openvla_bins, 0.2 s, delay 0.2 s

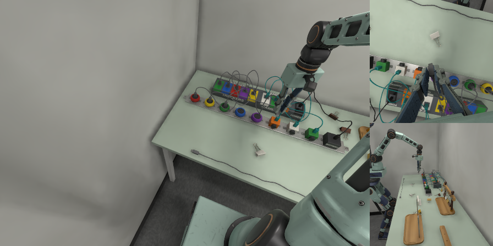R 388 -63 673, 0 64 77, -100 6 -5, 15. Base. Camera 725, 0 -58 -82

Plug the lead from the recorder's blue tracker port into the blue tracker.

111 118 144 151 139 141 1 128 128 128
